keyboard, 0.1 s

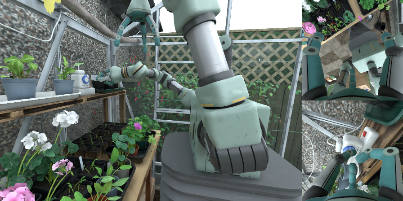R -301 5 799, -97 20 14, 16 95 -27, 9, tips 0 3 147, 15 8 111, -15 8 113. L -44 -122 538, 0 100 1, 19 -1 98, 142, tips 0 82 147, 71 -41 147, -71 -41 147. Camera 1315, 0 16 99, 100 -2 0

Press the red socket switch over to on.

R> thumb 0 -3 1 index 0 1 -1
